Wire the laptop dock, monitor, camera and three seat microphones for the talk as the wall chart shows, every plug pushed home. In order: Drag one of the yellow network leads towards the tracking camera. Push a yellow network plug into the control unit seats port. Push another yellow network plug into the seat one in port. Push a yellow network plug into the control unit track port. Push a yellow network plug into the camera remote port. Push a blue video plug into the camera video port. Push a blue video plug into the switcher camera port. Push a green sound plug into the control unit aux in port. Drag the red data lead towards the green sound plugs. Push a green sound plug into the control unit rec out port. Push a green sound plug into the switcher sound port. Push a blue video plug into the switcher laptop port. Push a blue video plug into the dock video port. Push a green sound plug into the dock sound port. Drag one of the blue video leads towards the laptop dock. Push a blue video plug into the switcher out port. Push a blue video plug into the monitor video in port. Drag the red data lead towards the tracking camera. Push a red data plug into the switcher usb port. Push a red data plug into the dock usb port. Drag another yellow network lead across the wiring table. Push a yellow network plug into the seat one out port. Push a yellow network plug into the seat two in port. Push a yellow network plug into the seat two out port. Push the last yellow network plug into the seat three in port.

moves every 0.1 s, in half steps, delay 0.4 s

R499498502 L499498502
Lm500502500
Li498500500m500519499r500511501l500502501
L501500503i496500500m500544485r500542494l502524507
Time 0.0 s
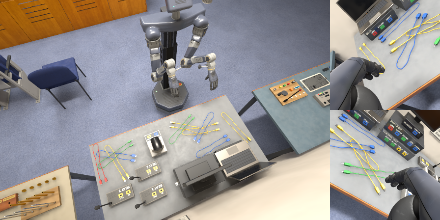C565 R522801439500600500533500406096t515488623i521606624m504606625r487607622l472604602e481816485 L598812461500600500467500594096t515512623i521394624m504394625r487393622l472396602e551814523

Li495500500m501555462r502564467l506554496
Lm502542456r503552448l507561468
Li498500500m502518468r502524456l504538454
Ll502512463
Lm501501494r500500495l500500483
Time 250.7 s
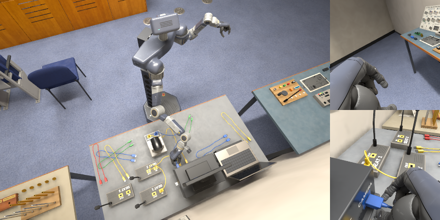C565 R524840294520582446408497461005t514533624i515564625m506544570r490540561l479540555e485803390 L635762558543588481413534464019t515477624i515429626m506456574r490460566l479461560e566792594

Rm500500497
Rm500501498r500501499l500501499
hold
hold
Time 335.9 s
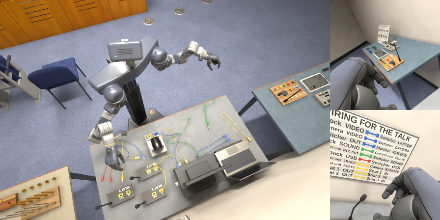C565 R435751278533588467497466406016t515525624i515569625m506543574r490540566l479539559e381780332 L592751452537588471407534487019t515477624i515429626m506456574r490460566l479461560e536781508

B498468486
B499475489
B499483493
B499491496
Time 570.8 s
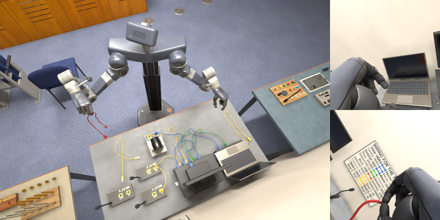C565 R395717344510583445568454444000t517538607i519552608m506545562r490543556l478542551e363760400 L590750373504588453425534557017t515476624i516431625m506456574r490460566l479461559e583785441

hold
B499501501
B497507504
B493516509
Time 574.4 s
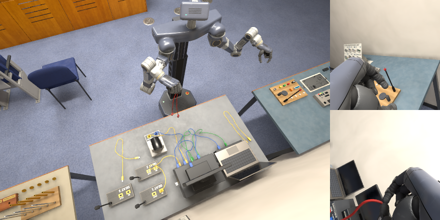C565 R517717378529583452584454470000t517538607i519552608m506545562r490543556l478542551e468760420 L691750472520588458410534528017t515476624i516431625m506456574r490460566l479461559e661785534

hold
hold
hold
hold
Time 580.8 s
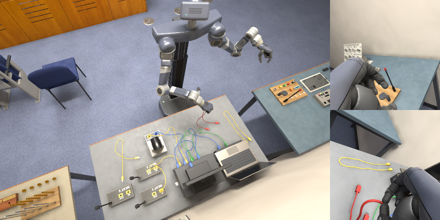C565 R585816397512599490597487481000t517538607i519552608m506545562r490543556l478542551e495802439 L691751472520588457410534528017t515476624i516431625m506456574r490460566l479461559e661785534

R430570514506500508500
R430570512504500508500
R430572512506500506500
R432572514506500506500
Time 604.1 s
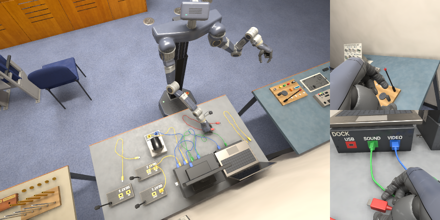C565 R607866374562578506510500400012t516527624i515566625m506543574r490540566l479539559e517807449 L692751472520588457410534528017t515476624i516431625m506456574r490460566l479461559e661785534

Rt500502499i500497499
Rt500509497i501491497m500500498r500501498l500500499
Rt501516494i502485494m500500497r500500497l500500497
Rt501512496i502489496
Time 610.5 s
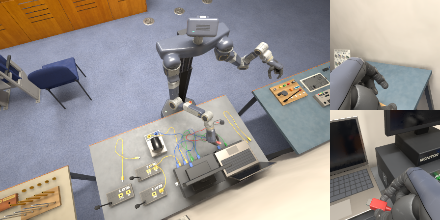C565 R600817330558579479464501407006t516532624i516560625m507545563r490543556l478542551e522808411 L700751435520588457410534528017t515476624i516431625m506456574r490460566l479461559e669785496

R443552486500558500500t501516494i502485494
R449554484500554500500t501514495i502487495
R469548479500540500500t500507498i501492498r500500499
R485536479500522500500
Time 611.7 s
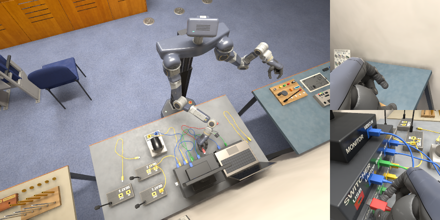C565 R577838321523579443407500462006t516532624i516560625m507545563r490543556l478542551e531805410 L700751435520588457410534528017t515476624i516431625m506456574r490460566l479461559e669785496

R502498488506498506500
R502498490
R502498492502500500500
R500498494
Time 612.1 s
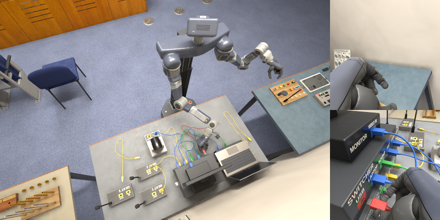C565 R578838319523581447408500461006t516532624i516560625m507545563r490543556l478542551e532803408 L700751435520588457410534528017t515476624i516431625m506456574r490460566l479461559e669785496

R500498494
hold
Rt501509497i501491497
Rt502512497i502489497
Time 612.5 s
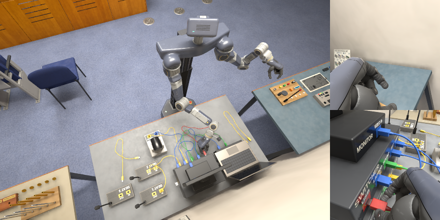C565 R579838316521583449408499460006t516532624i516560625m507545563r490543556l478542551e534801406 L700751435520588457410534528017t515476624i516431625m506456574r490460566l479461559e669785496

Rt502514496i502487496
Rt503518494i503482493
R504498496t504528488i505472487m500500501r500500501
R508498494t504531486i506469484
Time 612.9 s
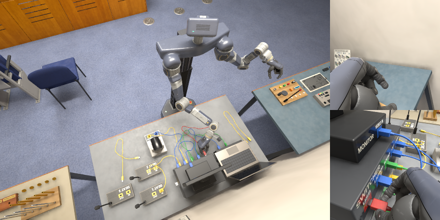C565 R579838316521583449408499460005t515532624i516560625m507545563r490543556l478542551e535800405 L700751435520588457410534528017t515476624i516431625m506456574r490460566l479461559e669785496

R508498492t505532486i507468484
R510498490t505531486m500500499
R512500488r500500499
R513500485
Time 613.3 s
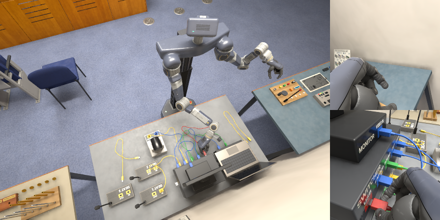C565 R579838316521583449408499460004t515534624i516560625m507545563r490543556l478542551e535800405 L700751435520588457410534528017t515476624i516431625m506456574r490460566l479461559e669785496

R515498485
R517496483
R517498483498496498500
R517498483
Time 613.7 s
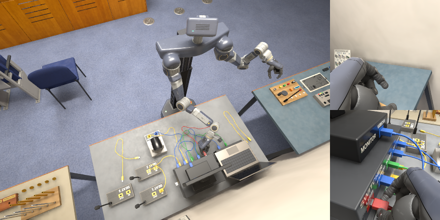C565 R580839315520584449408498461003t513535623i515561625m507545562r490543556l478542551e537798404 L699750435520588457410534528017t515476624i516431625m506456574r490460566l479461559e669785496

R517498485
hold
hold
R518500487
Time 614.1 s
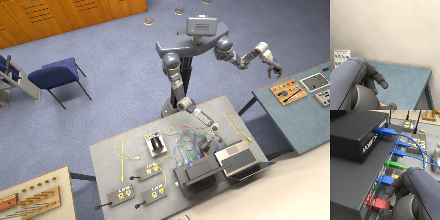C565 R580838314520584449408498461002t511536622i515562625m507545562r490543556l478542551e538797403 L699750435520588457410534528017t515476624i516431625m506456574r490460566l479461559e669785496

R519500485
R519500485
hold
R517500485
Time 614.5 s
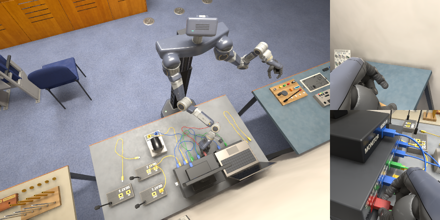C565 R581838314520584449408498461002t511537622i515563626m507545562r490543556l478542551e539796403 L699750435520588457410534528017t515476624i516431625m506456574r490460566l479461559e669785496

hold
hold
R512500492
R504500498
R500500502
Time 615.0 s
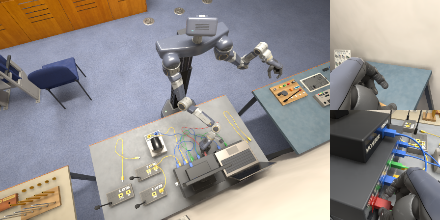C565 R581838313519584449408498462002t511537622i515563626m507545562r490543556l478542551e540795402 L699750435520588457410534528017t515476624i516431625m506456574r490460566l479461559e669785496

R498500506
R498498506t506528486
hold
hold
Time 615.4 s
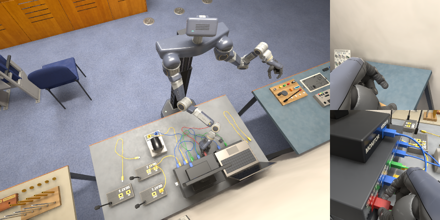C565 R581838314520584449408499461002t512537623i515563626m507545562r490543556l478542551e538796403 L700750435520588457410534528017t515476624i516431625m506456574r490460566l479461559e669785496

Rt504522491i505473489
R500498502t501508498i501490498
Rt500499500i500501500
R500500502t500498500i500502500
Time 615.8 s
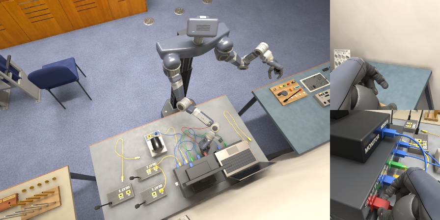C565 R581838314521583449408499460002t513537623i515563626m507545562r490543556l478542551e537798404 L700751435520588457410534528017t515476624i516431625m506456574r490460566l479461559e669785496

Rt500497500i500503500
Rt500496500i500503499
Rt501492501i500505499m500499505r500498504l500499504
Rt502492501i500504499m500499506r500499504l500499503
Rt502494501i500501500m500500506r500498507l501498506
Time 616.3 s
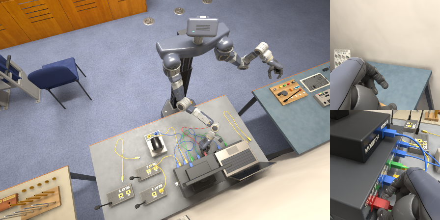C565 R581838314521583449408499460006t512535623i515566626m507545562r490543556l478542551e537798404 L700751435520588457410534528017t515476624i516431625m506456574r490460566l479461559e669785496

Rm499500506l500500503
Rm499500506r500500504l500500503
Rt501499500i500499500m500499504r500500502l500500502
Rm500500502r500500502
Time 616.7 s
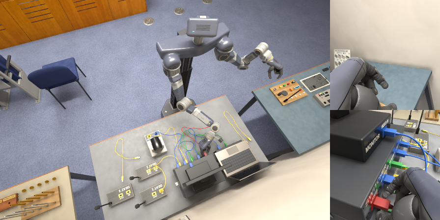C565 R581838314521583449409499460015t514527624i515571625m507544567r490541559l478540554e537798404 L700751435520588457410534528017t515476624i516431625m506456574r490460566l479461559e669785496

R496494504m500500501
R494488508r500500502l501500501
R491482516
R487478526
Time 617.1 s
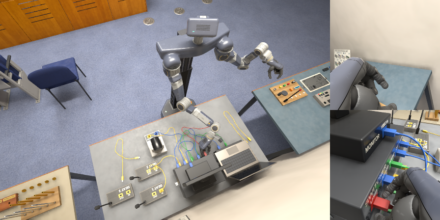C565 R581838314521583449408499460017t514525624i515570625m506543573r490541564l478540557e537798404 L700751435520588457410534528017t515476624i516431625m506456574r490460566l479461559e669785496

R483472539l500499501
R484464549500496500500
R496454566500486502500
R513450584500474502500
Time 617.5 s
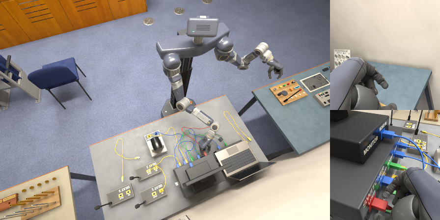C565 R580835316521583449409499460017t515525624i515570625m506543574r490541566l479540559e535800406 L700751435520588457410534528017t515476624i516431625m506456574r490460566l479461559e669785496

R531458587500460502500
R545468578500450502500e471522531
R553480570500446504500e473516525
R554492566502444504500
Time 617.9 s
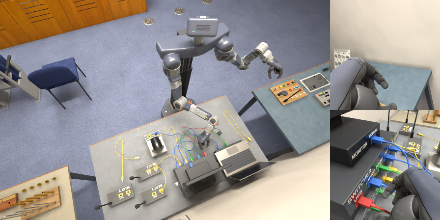C565 R579828326523583450411498455017t515525624i515570625m506543574r490541566l479539560e531805411 L700751435520588457410534528017t515476624i516431625m506456574r490460566l479461559e669785496

R554502564502444502500
R552508564502446502500
R548516564502446504500
R544522564504444502500
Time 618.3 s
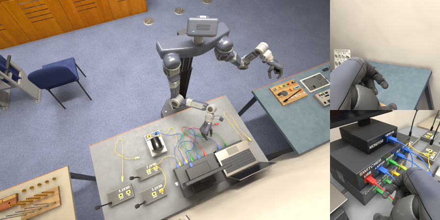C565 R589821344537584461431497428017t515525624i515570625m506543574r490541566l478539560e525810418 L700751435520588457410534528017t515476624i516431625m506456574r490460566l479461559e669785496

R540534567504444502500
R535546569502446502500
R527564569502446500500
R518576567504446500500
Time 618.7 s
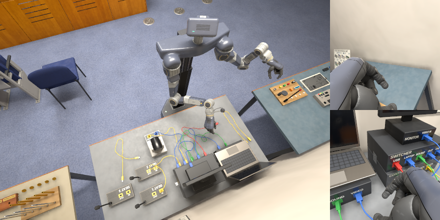C565 R601823359547586480466497406017t515525624i515570625m506543574r490541566l478539560e520813424 L700751435520588457410534528017t515476624i516431625m506456574r490460566l479461559e669785496

R512586556504452500500
R508588542502462498500
R507572526500474498500
R507550514500486500500
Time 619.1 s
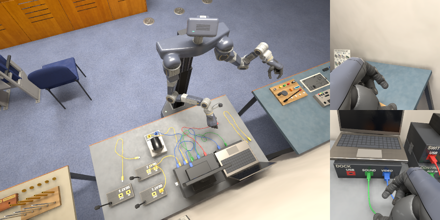C565 R609833374549587503507499400017t515525624i515570625m506543574r490541566l478539560e515816433 L700751435520588457410534528017t515476624i516431625m506456574r490460566l479461559e669785496

R502526506
hold
hold
hold
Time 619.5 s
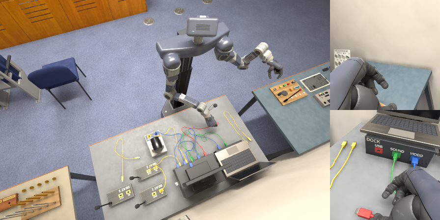C565 R612851384547586518536500407017t515525624i515570625m506543574r490541566l478539560e511817439 L700751435520588457410534528017t515476624i516431625m506456574r490460566l479461559e669785496

hold
hold
hold
hold
R508520504
